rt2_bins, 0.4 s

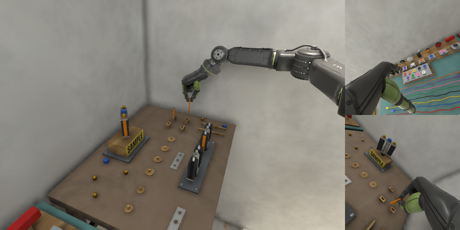R 427 -650 155, 2 0 -100, 100 0 2, 0, tips 15 38 124, 17 52 125, 6 44 64, -9 41 57, -21 40 52. L 511 319 382, 0 0 -100, -100 0 0, 96, tips 15 12 123, 21 -106 124, 4 -106 125, -13 -107 122, -28 -104 102. Base. Camera 401 137 547, 11 -85 -52, -99 -14 3

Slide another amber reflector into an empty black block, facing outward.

0 122 182 152 129 126 184 255 128 128 128 128 128 128 128 128 128 128 129 127 128 129 127 128 128 128 128 128 128 0 128 128 128 128 128 128 128 128 128 128 128 128 128 128 128 128 128 128
